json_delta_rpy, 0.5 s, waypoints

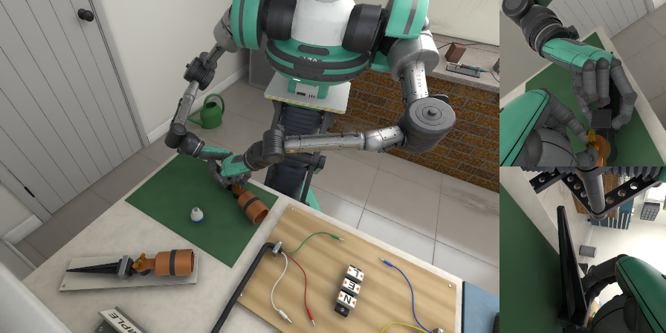R 362 -151 845, 48 63 -61, -79 61 0, 27, tips 15 24 124, 24 66 125, 7 66 125, -10 43 56, -22 42 51. L 391 -117 883, 1 2 -100, 7 100 2, 1, tips 17 -35 123, 16 -58 126, 6 -44 68, -10 -40 60, -21 -39 54. Base. Camera 857 70 1481, -66 -21 -72, -33 94 3

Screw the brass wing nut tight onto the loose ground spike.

{"right": {"position": {"x": -0.8, "y": -0.8, "z": -4.6}, "rotation": {"roll": -0.3, "pitch": 0.4, "yaw": -0.1}, "grip": 0.13, "thumb": {"thumb_x": 8.0, "thumb_y": 42.1, "thumb_z": -19.1}, "index": {"index_x": -3.4, "index_y": -19.4, "index_z": -7.0}, "middle": {"middle_x": -2.0, "middle_y": -19.9, "middle_z": -9.0}, "ring": {"ring_x": -0.1, "ring_y": 0.2, "ring_z": -0.5}, "little": {"little_x": 0.4, "little_y": 0.0, "little_z": 0.2}}, "left": {"position": {"x": -0.5, "y": -0.8, "z": 1.8}, "rotation": {"roll": -0.3, "pitch": 0.5, "yaw": -57.3}, "grip": 0.00, "thumb": {"thumb_x": -1.7, "thumb_y": -5.1, "thumb_z": -1.6}, "index": {"index_x": 1.5, "index_y": 10.7, "index_z": -4.0}, "middle": {"middle_x": 0.0, "middle_y": -0.1, "middle_z": -4.2}, "ring": {"ring_x": 0.0, "ring_y": -1.2, "ring_z": -3.5}, "little": {"little_x": -0.1, "little_y": -1.1, "little_z": -2.4}}, "base": {"forward": 0.1, "left": 0.1, "turn_left": 0.0}}
